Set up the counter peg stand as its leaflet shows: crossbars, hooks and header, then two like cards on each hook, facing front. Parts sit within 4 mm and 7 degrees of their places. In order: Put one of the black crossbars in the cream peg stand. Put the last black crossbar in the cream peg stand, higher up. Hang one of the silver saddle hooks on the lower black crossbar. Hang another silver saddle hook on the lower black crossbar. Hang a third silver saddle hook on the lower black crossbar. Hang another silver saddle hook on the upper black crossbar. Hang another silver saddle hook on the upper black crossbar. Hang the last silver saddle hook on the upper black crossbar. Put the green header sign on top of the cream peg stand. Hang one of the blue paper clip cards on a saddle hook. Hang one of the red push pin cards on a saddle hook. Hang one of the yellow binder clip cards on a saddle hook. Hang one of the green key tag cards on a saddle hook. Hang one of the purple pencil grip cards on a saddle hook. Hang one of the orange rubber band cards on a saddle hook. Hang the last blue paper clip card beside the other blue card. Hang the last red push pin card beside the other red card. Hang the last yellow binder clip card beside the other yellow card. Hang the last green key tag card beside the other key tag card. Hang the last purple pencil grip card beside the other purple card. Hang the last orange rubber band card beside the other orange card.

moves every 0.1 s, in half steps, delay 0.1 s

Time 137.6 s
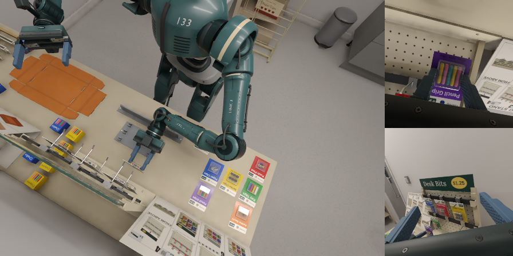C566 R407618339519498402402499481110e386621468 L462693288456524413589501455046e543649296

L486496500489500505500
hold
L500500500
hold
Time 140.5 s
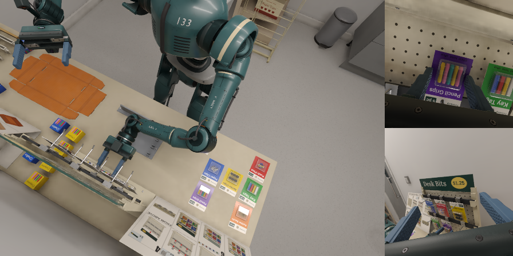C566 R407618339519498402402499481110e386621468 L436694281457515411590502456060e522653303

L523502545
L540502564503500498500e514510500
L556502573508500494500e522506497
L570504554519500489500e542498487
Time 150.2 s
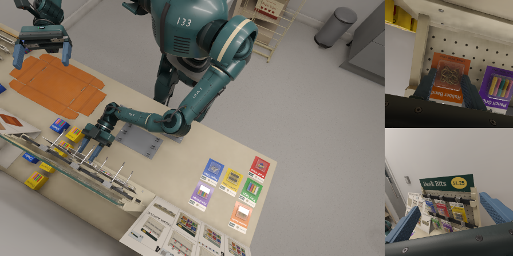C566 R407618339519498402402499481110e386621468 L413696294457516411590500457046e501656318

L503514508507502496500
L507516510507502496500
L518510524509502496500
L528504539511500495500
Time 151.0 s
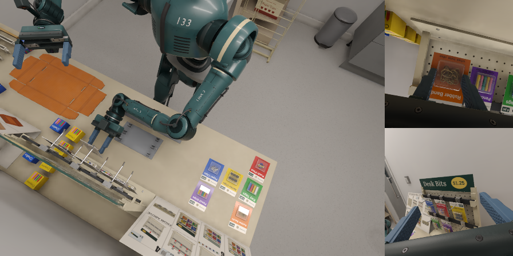C566 R407618339519498402402499481110e386621468 L422698305456530415589500454046e505658315

L552472480
L549472477e543480464
L539478479e535480469
L528484484500500500500
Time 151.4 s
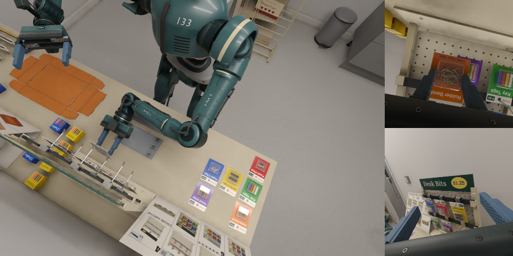C566 R407618339519499402402499481110e386621468 L433692301456531415589500454046e514655307

L516492492
hold
L500498500
hold
L500500500
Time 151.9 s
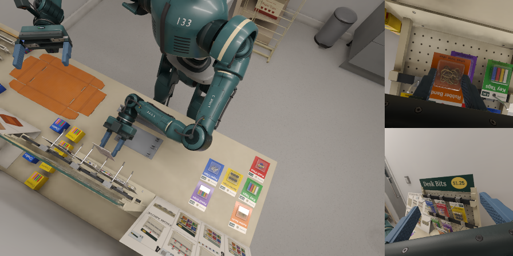C566 R407618339519498402402499481110e386621468 L435690300456531415589500454046e518653304

hold
L484502506
L458506516498500501500
L438508527
L433508530498500501500e440506540
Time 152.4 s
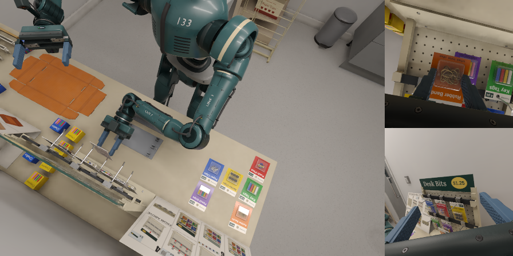C566 R407618339519499402402499481110e386621468 L431691301456530415589500454047e514654306

L444504521
L463500506
L479502494
L488504486
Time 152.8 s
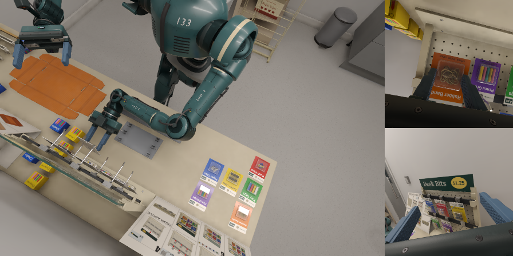C566 R407618339519498402402499481110e386621468 L419692305457529415589500455047e504655314

L491506482
L490508478
L488506474
L484504469
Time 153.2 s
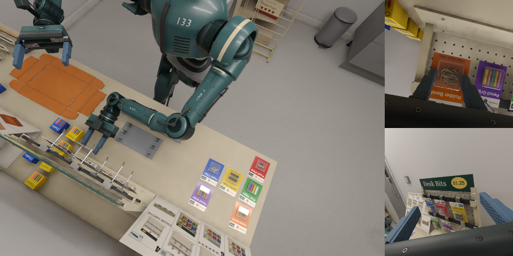C566 R407618339519498402402499481110e386621468 L416694301456529415589500454047e504655314

L482502466e493490500
L483500463e494490499
L487500473e494492499
L494500487
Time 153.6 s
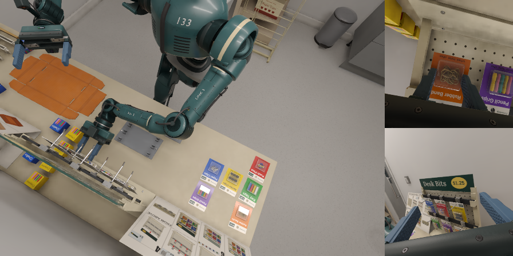C566 R407618339519499402402499481110e386621468 L413694293456529415589500454047e503653314

hold
hold
L502500499
L502500499500500500513
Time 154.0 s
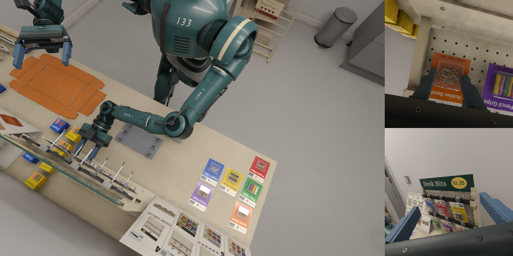C566 R407618339519498402402499481110e386621468 L412694293456529415589500454047e502653314

hold
hold
hold
L506502513
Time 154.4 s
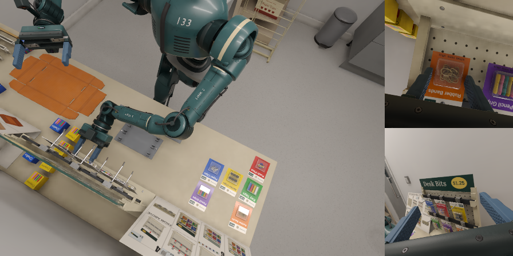C566 R407618339519498402402499481110e386621468 L412694293456529415589500454060e503653314

L516502535
L533500557502500499500
L552502574503500498500e517514496
L574504564511498495500e532510483
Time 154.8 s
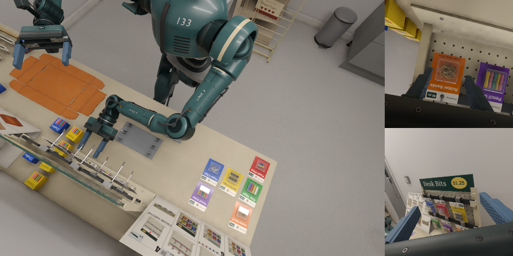C566 R407618339519498402402499481110e386621468 L420694304456531416589500454060e505656313

L593506532521498491500e559502463
L605508499527498487500e582494450
L609510480531498484500e597488447
L608510471532500483500e606482451
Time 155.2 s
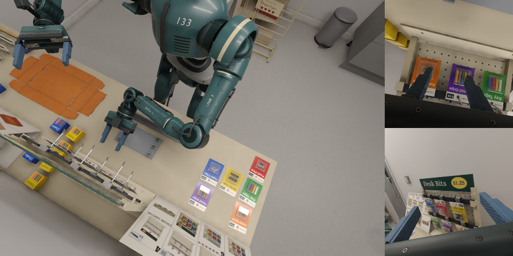C566 R407618339519498402402499481110e386621468 L442695306460550423589501455060e522655304

L608510471532500483500e611476457
L608508471531498484500e612470466
L609508473533498485500e616464476
L612510473535498484500e620458485
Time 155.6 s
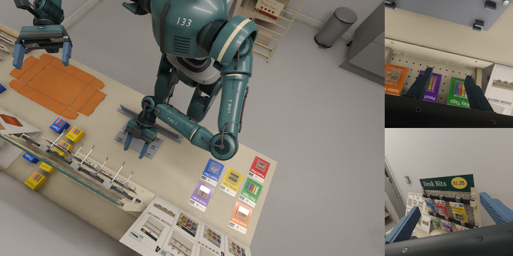C566 R407618339519498402402499481110e386621468 L465697300468571438589501455060e547648296

L611510476532500483500e618454496
L609512480534500482500e614452506
L610514484535498484500e609450516
L609516487535498484503
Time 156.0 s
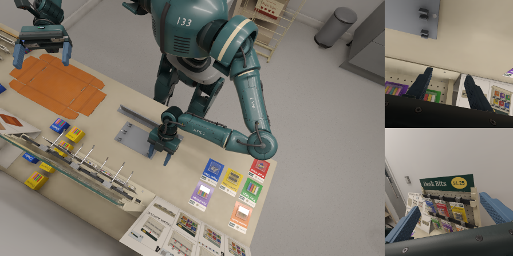C566 R407618339519498402402499481110e386621468 L486700296477586455589501455060e566641296

L607518491534500482500
L604520493534500482500
L602520497534500482500
L601520500534500482500
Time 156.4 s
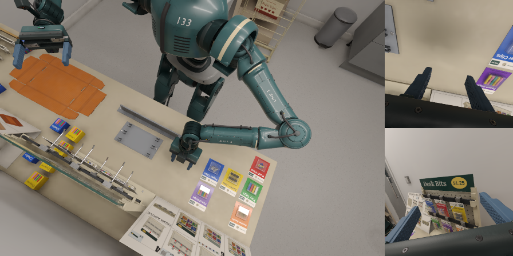C566 R407618339519498402402499481110e386621468 L512704294490598482589501455063e590629304

L602522502534498482500
L600522503537498483503
L600520503537500483500
L589518503531500484500
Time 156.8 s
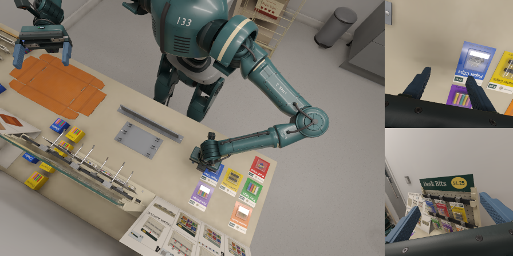C566 R407618339519498402402499481110e386621468 L532708295501600505590501456066e597626309

L570514504524500486500
L545508503516500492500
L520504501507500496500
hold
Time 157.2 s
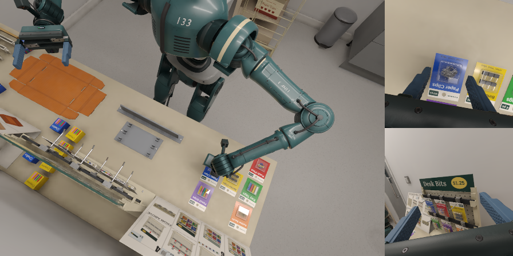C566 R407618339519498402402499481110e386621468 L545711295509597521590501456066e601624312

L500500500
hold
L499512498
L496534493499500498500
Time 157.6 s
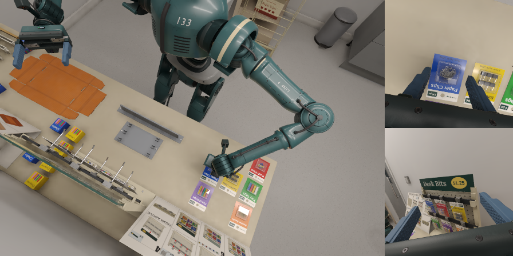C566 R407618339519498402402499481110e386621468 L545711295510597521590501456066e601624312

L494544492501500497496
L498538497
L499524498499500498496
L500510500
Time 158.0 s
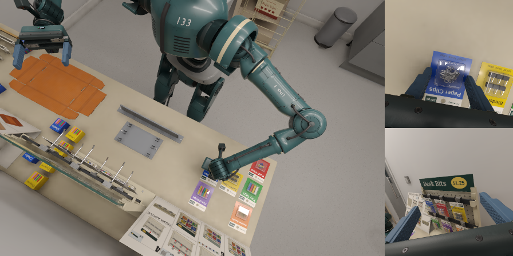C566 R407618339519499402402499481110e386621468 L544719294511597521590499456058e597628309

L500502500
hold
L500500500498500501496
L500500500
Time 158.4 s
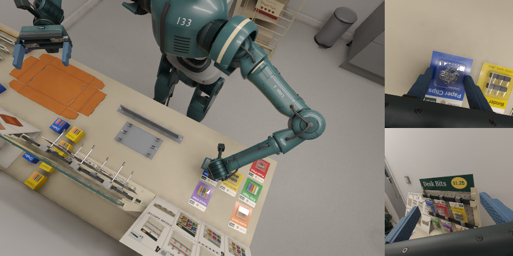C566 R407618339519498402402499481110e386621468 L544720294511597520590499456054e597628309

L500500500500500500496
hold
L500500500500500500496
hold
hold
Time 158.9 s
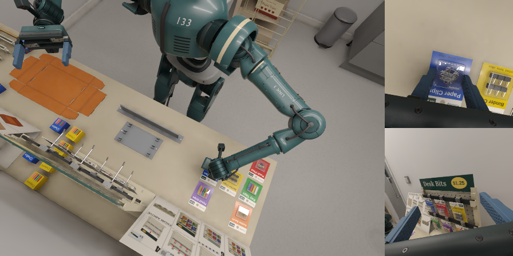C566 R407618339519498402402499481110e386621468 L544720294511597520590499456049e597628309

L500500500500500500496
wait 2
L494482499493500504500
L489462498484500508500
L479450494476500511500
L469448489471500514500
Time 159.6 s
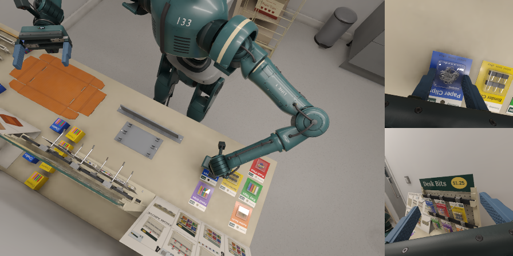C566 R407618339519498402402499481110e386621468 L542714294507599512590499456049e601624312

L457454483469500516500
L451462477468500517500
L447466475468500517500
L446466476468500517500
